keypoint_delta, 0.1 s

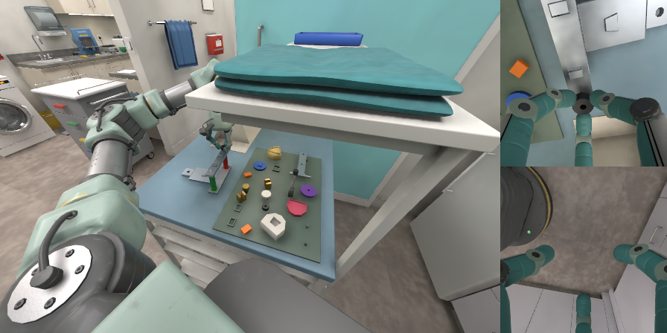R 482 420 -160, 0 100 0, 81 0 -59, 70, tips 0 -43 147, 38 22 147, -37 21 147. L -102 352 539, -3 99 10, -100 -3 -7, 18, tips 0 16 147, 15 -9 146, -16 -9 146. Base. Head 34 40. Camera 477, 0 65 76, 100 0 0

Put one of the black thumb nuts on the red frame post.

R500500500504500498497500503t500500500i499500499m500500500 L500506500515501501484500499t500493497i491505496m510506496 B500500500
